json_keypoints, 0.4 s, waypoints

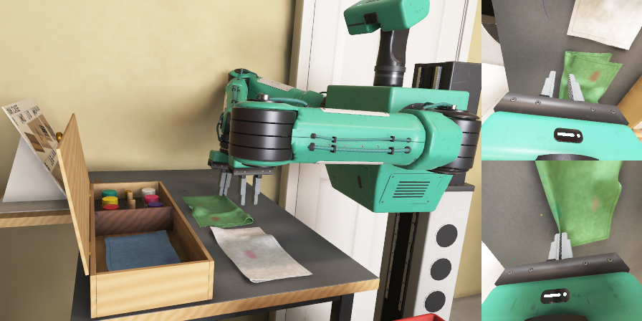R 433 -211 27, 14 2 -99, 98 16 14, 2. L 391 -51 52, 1 0 -100, 99 16 1, 26. Base. Camera 632 881 351, -22 -96 -20, -98 21 6
{"right": {"points": [416.4, -213.3, 145.7, 421.9, -212.6, 25.3, 443.5, -209.2, 28.3]}, "left": {"points": [390.0, -50.6, 171.6, 413.3, -47.1, 51.7, 368.2, -54.3, 51.5]}, "base": [0.0, 0.0, 0.000]}

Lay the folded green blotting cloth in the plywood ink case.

{"right": {"points": [416.2, -213.4, 145.7, 422.8, -212.6, 25.4, 442.4, -209.5, 28.2]}, "left": {"points": [401.0, -42.1, 193.7, 426.3, -38.7, 73.7, 375.5, -46.7, 73.8]}}
